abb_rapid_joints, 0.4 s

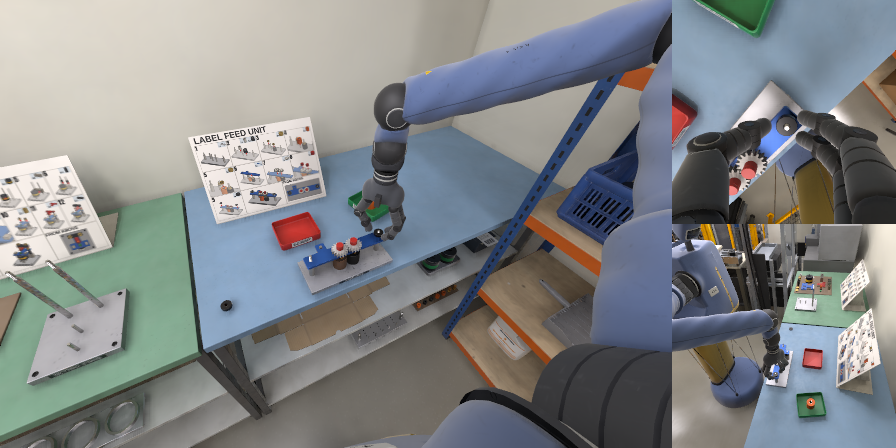R joints 120 51 -129 123 -68 7 -69, 631 -327 106, 0 0 -100, -70 -72 0, 33, tips 0 -28 176, 15 27 178, -15 27 178. Torso joints 703. Base. Camera 134 -33 673, 68 -22 -70, -32 -95 0
MoveAbsJ [119.6,51.2,-129.2,122.7,-68.0,6.9,-69.2], vmax, fine, tool0;
g_MoveTo 32.5;
Set_thumb [0.0,-28.0,176.3];
Set_index [15.2,26.9,178.2];
Set_middle [-15.2,27.1,177.6];
Set_torso [703.4];
Set_base [0.0,0.0,0.0];

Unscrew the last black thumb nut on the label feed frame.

MoveAbsJ [118.0,52.4,-126.8,122.5,-69.5,6.8,-24.1], vmax, fine, tool0;
g_MoveTo 33.9;
Set_thumb [0.0,-28.9,176.3];
Set_index [15.2,26.5,178.2];
Set_middle [-15.2,27.6,177.7];
